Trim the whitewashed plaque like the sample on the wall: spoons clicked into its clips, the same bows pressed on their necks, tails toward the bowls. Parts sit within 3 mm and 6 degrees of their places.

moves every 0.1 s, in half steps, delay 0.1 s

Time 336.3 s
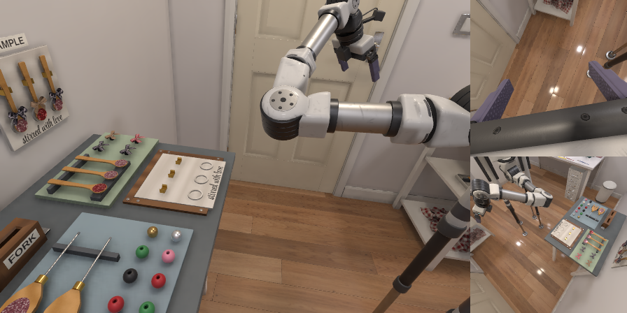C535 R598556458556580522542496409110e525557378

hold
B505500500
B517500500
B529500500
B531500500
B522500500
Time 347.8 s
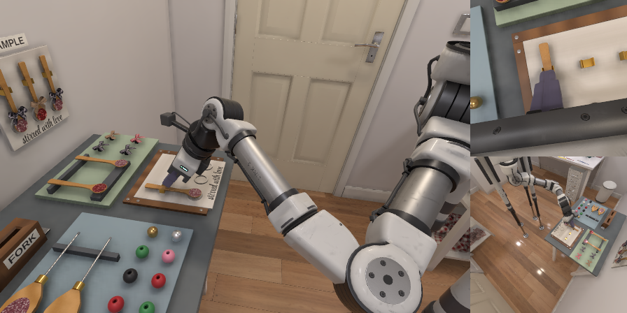C535 R462606375446584508514500599000e550583304

R499512501
R496524501
R497532500
R500536500
R500540500
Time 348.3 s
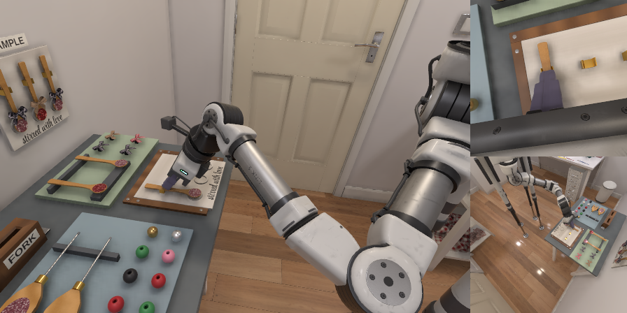C535 R461608375445583508514500599000e551585304

R500534500499500496520
R501518499
R504502499
R510504499
R514510498
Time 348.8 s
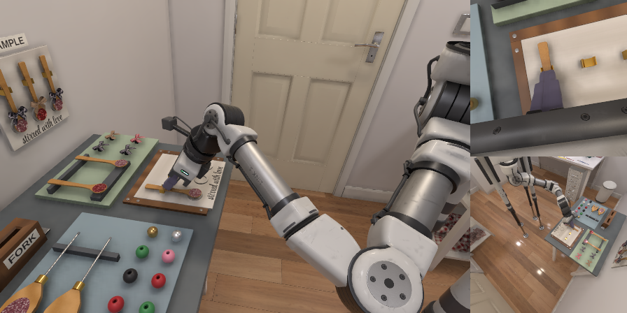C535 R462608375445583508514500599004e551585304

R512512495499500499489
hold
hold
hold
hold
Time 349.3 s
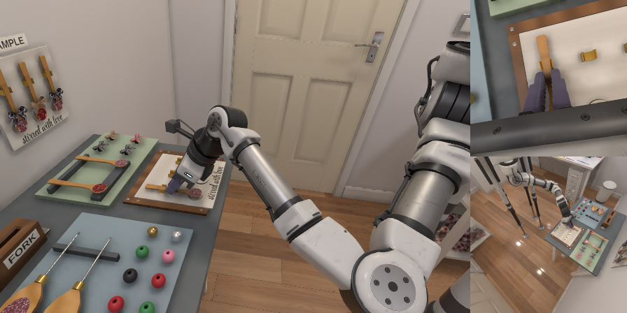C535 R464610375446584508514500599010e552586303

hold
R500496500
R500494500
R500494500
hold
hold
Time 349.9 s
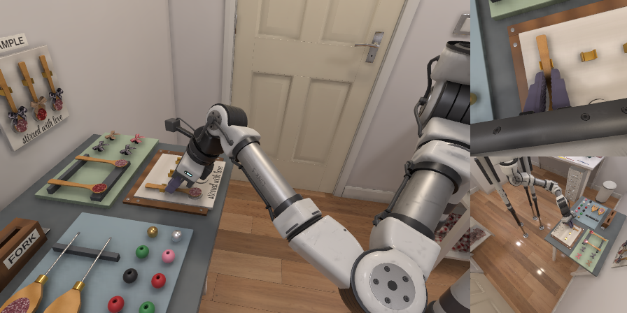C535 R464609375446584507514500599010e552585303

hold
R500504500
R500508500501500499512
hold
R500502500500500500500
hold
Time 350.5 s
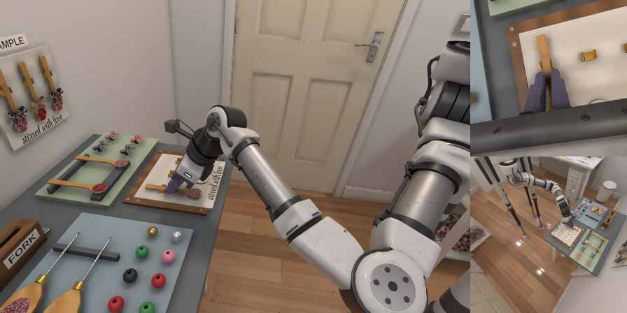C535 R464610375446584508514500599010e552586303

hold
hold
R499498501
R494482500
R486462499
R462448497
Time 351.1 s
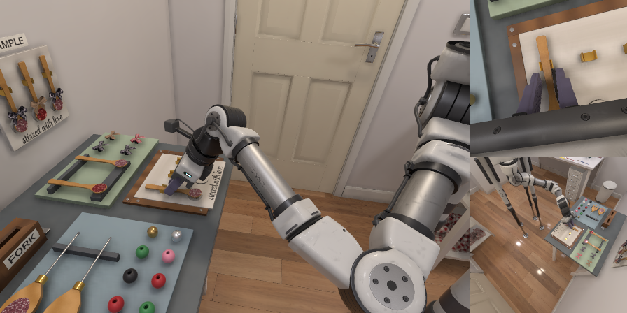C535 R463608375446584508514500599022e552585303

R437446492500500500512
R417454491
R408466491
R404476492
R403484491
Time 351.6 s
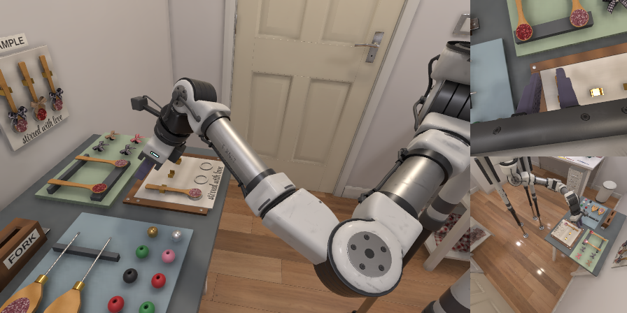C535 R444596373447584508514500599034e538573310

R400490491
R401496489
R408502491
R420506492
R441508494
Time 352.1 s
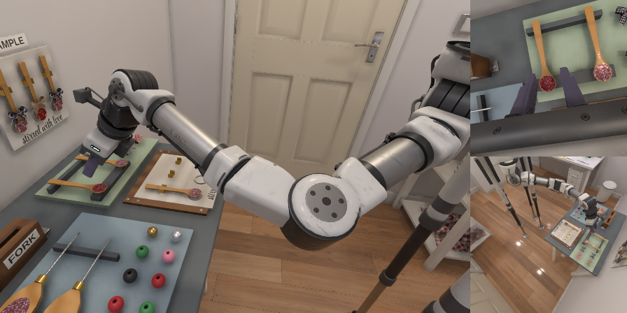C535 R421594371447584508514500599034e528566320

R463510495
R482508498
hold
hold
hold
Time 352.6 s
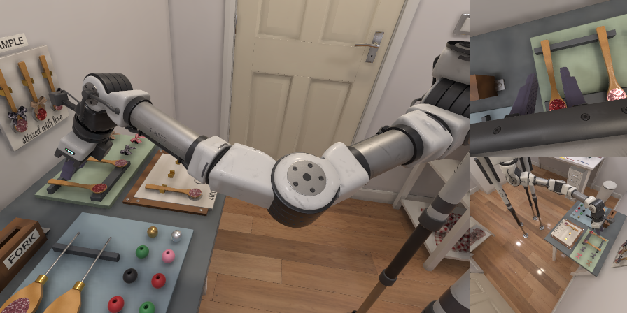C535 R412595370446584508514500599034e524563326

R493524501
R486546502500500500492
R487550504
R490534501500500500486
R494520500
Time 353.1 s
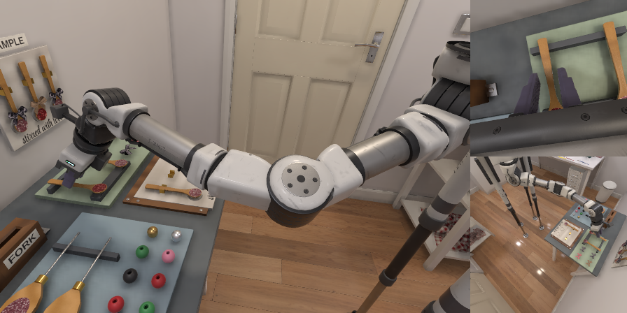C535 R410604371446584508514500599020e523566328

R496512501
R499506501
hold
R500500500500500500480
R500500500
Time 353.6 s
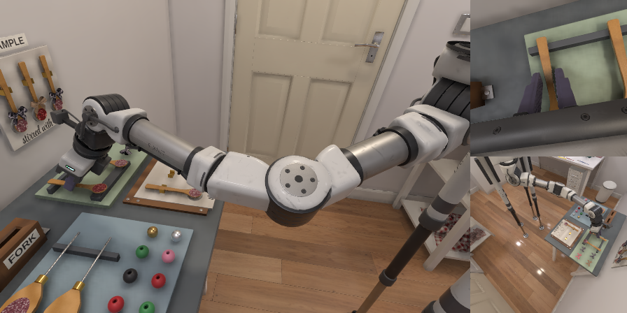C535 R409606371446584508514500599010e523567329

hold
hold
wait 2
R511480503
R525462507
R554454516
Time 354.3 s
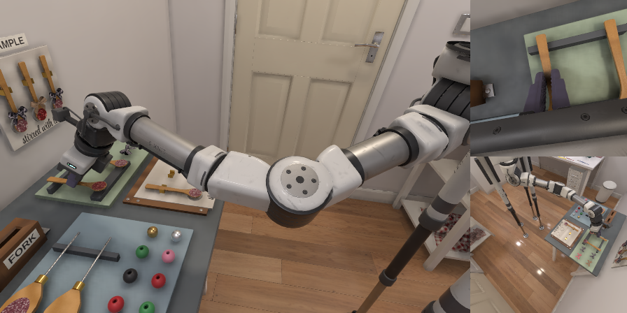C535 R410603372446584508514500599010e523566328

R582462525e529518455
R600474533
R604486535
R607494535
R607502538
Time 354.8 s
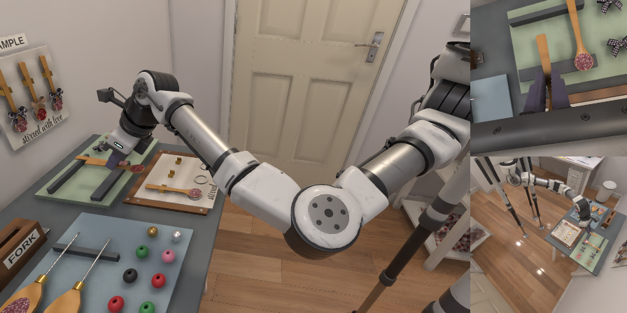C535 R436595380446584508514500599010e533572316

R606508537
R604516535
R596520532
R582526528
R556528520
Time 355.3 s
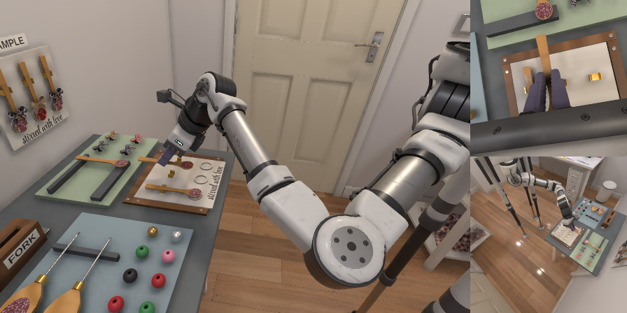C535 R460598387446584508514500599010e539578311

R532526512
R514518506
hold
hold
hold
R500514500
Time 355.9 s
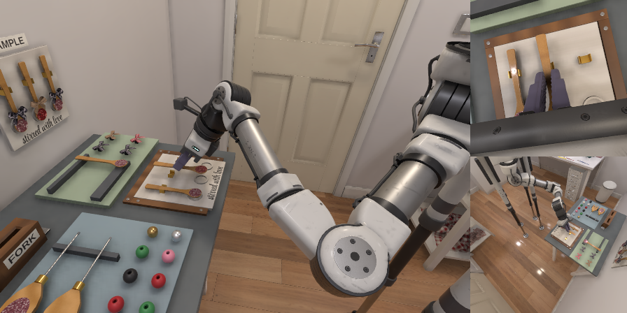C535 R466603390446584508514500599010e542582310

R500528500500502500500
R500530500
R500522497
R501514499
R500508500500500500510
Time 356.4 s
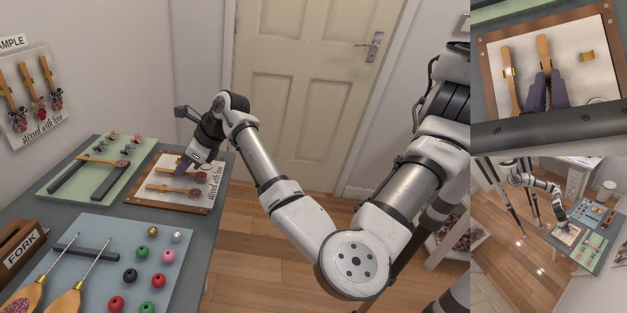C535 R466608390446584508515500599010e544585310

hold
R500502500
hold
hold
hold
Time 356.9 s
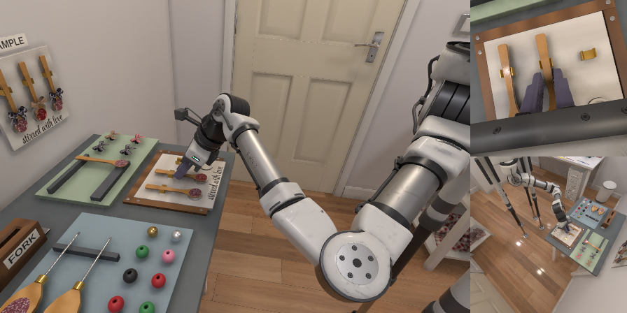C535 R466610390446584508515500599020e544585310

R497498500
R490486501
R486474502
R489478502
hold
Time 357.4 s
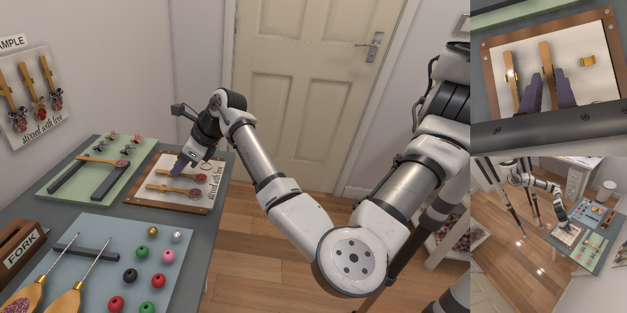C535 R464606390446584508515500599020e543583311

hold
R500500500499500501480
hold
hold
hold
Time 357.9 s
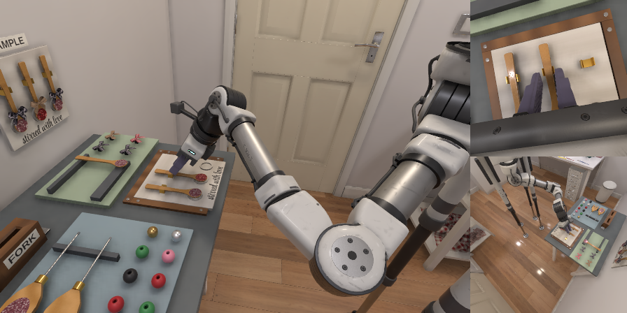C535 R464606390446584508515501599020e542583311

hold
hold
R500502500
R497512500
R497524500
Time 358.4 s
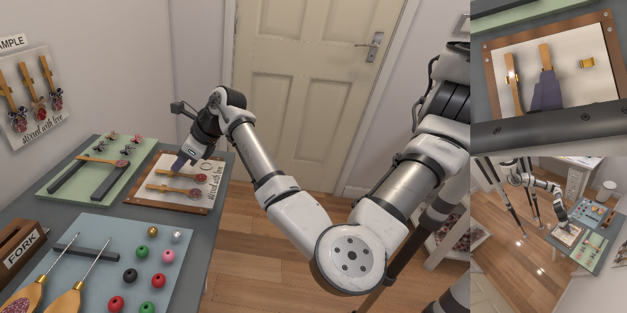C535 R464606390446584508515501599000e542583311

R497532500
R500536500
R500536500500500497500
R500534500500500494520
R503516500
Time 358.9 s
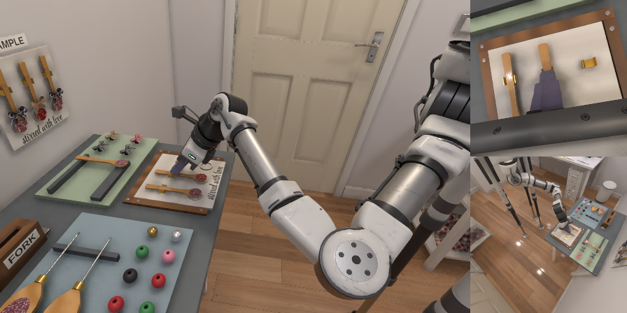C535 R463608390444582509515500599000e543585311

R507502499
R511504498
R512510495499500499486
R509508498
hold
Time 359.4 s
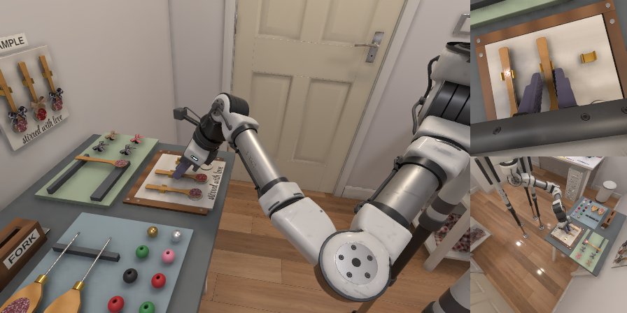C535 R466609390446584509516500599020e544585310

hold
hold
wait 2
R500496500
R500492500
hold
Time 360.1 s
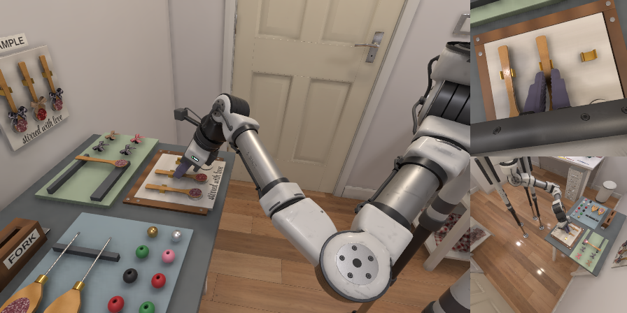C535 R466609390446584509516500599010e544585310

hold
hold
R501504499
R501508499500498500512
R500506500
hold
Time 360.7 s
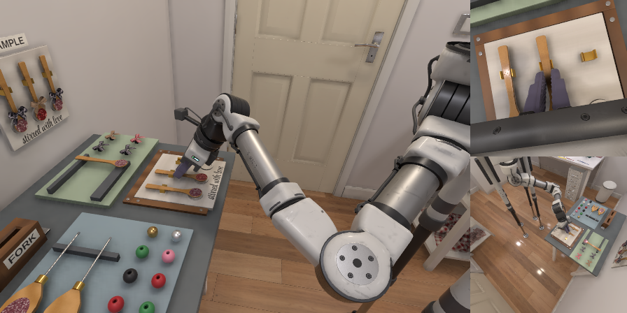C535 R466610390446584508515500599010e544585310

hold
R500498500
R496482501
R487464501
R463450504
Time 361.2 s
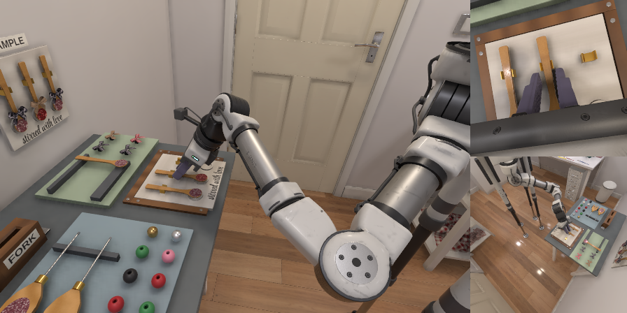C535 R465608390446584508515500599022e544585310

R439446507500500500512
R419452509
R410464508500500500500
R406476509
R405484511
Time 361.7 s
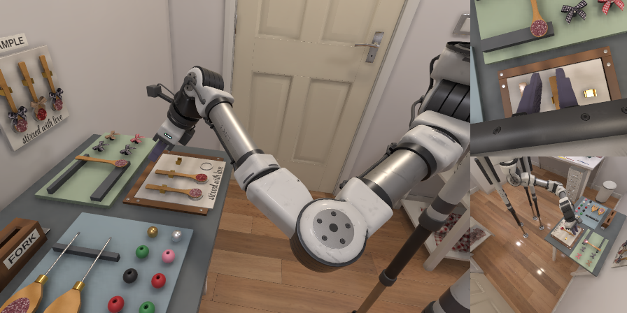C535 R449596391446584508515500599022e533574317

R403492509
R403496509
R410502508
R423504507
R443510506
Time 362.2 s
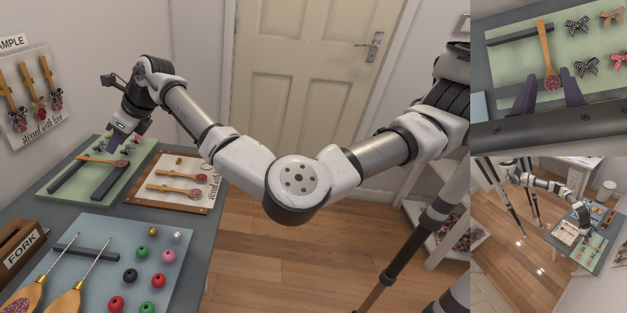C535 R424594394447584508515500599034e522565330

R463510504
R482508500
hold
hold
hold
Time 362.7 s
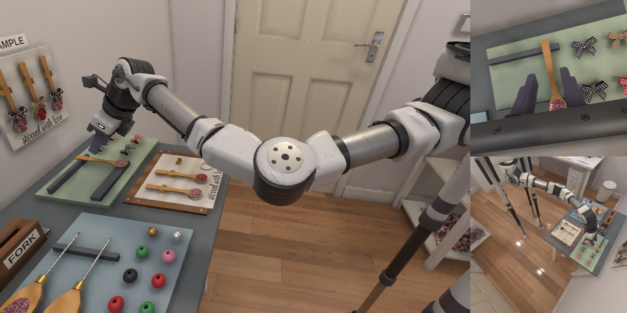C535 R415595395446584508515500599034e519563337

hold
hold
R493524501
R486548505501498499492
R486550505
R489536502500500500486
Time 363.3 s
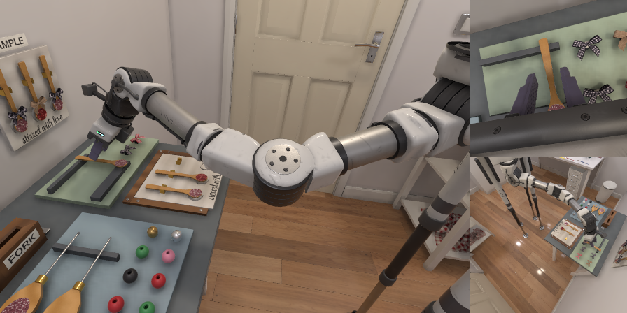C535 R414602396446584508514499599034e519565338

R493520501
R497512500
R499506499
R499502499
hold
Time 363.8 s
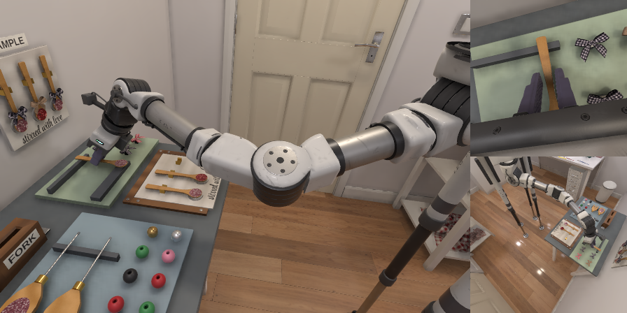C535 R412606396446584508514500599020e519567340

R500498500500500500480
hold
hold
hold
hold
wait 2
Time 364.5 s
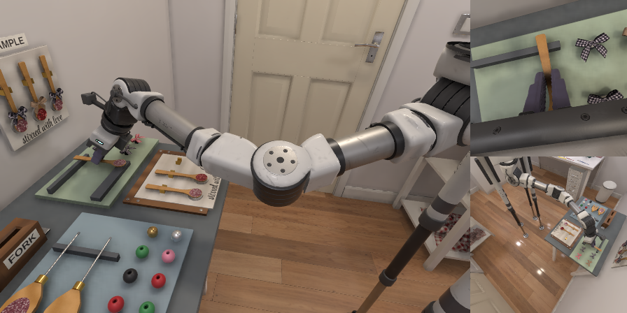C535 R412606396446584508514500599010e519567340

hold
R510482502
R522464504
R552456507
R579460513
R597472515
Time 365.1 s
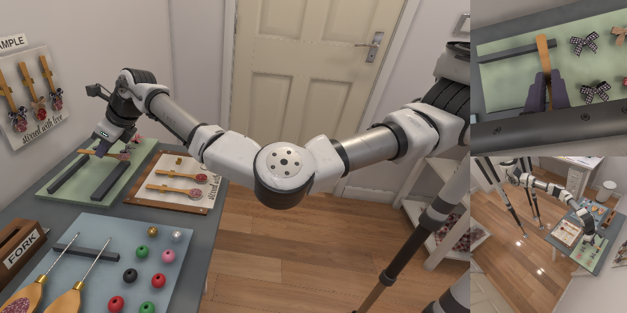C535 R418600397446584508514500599010e520566336

R604484517499500499500e528528459
R607496517e529532463
R605502518
R605508518
R604514517
